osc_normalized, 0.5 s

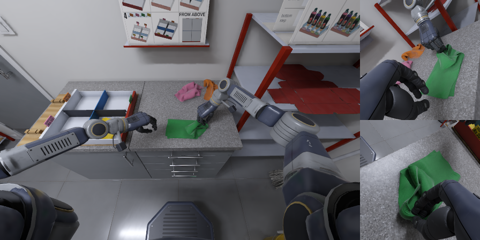R 564 -145 30, 4 -13 -99, -29 95 -14, 0, tips 16 42 122, 24 55 125, 7 54 124, -10 43 56, -22 41 51. L 463 134 109, 23 -30 -93, -57 73 -37, 7, tips 15 -36 125, 24 -58 125, 6 -58 125, -10 -40 67, -21 -39 59. Base. Head 0 52. Camera 110 0 635, 61 0 -79, 0 -100 0

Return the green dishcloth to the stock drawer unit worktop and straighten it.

[0.000, -0.015, -0.015, 0.000, 0.000, 0.000, 1.00, 0.000, 0.000, 0.000, 0.000, 0.000, 0.000, 0.000, 0.000, 0.000, 0.000, 0.000, 0.000, 0.000, 0.000, 0.000, 0.001, -0.010, -0.011, 0.000, 0.000, 0.000, 0.85, 0.000, 0.000, 0.000, 0.000, 0.000, 0.000, 0.000, 0.000, 0.000, 0.000, 0.000, 0.000, 0.000, 0.000, 0.000, 0.000, 0.000, 0.000, 0.000, 0.000]
